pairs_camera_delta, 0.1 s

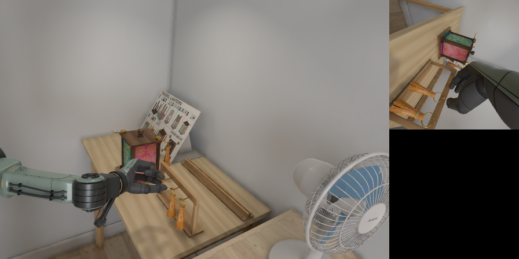R -113 175 816, 82 27 51, -38 -41 83, 25, tips 19 34 148, 31 78 150, 8 78 150, -14 48 80. Base. Camera 660, 10 -92 -39

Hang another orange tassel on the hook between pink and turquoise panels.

position x=-5 y=+28 z=+5 rotation rx=-0.4 ry=-0.5 rz=-1.3 grip=+1 thumb thumb_x=+0 thumb_y=+0 thumb_z=+0 index index_x=+0 index_y=+0 index_z=+0 middle middle_x=+0 middle_y=+1 middle_z=+0 ring ring_x=+0 ring_y=+0 ring_z=-1 | base forward=+0 left=+0 turn_left=+0.0
